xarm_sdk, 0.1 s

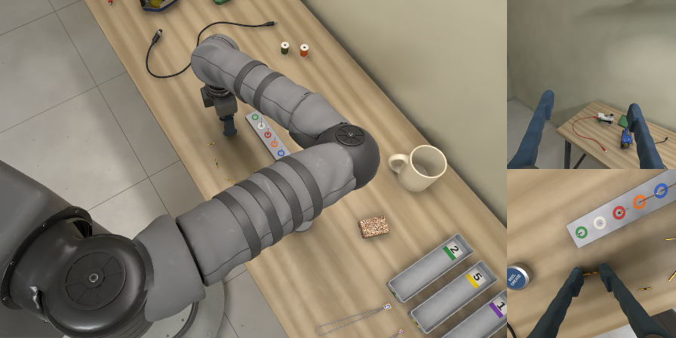R 480 -112 821, 2 -1 -100, -73 -69 -1, 29. L 395 533 1270, 100 4 -7, 3 -100 -5, 124. Camera 82 -417 1685, 34 20 -92, 48 -88 -1
right.set_servo_cartesian([479.9, -112.0, 821.2, -179.6, -1.1, -46.6])
right.set_gripper_position(196)
left.set_servo_cartesian([395.2, 532.8, 1270.2, -144.9, -85.1, -33.1])
left.set_gripper_position(850)

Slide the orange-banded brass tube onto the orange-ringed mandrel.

right.set_servo_cartesian([479.4, -116.0, 830.0, -177.9, -3.9, -57.8])
right.set_gripper_position(190)
left.set_servo_cartesian([395.5, 532.7, 1270.3, -144.9, -85.1, -33.1])
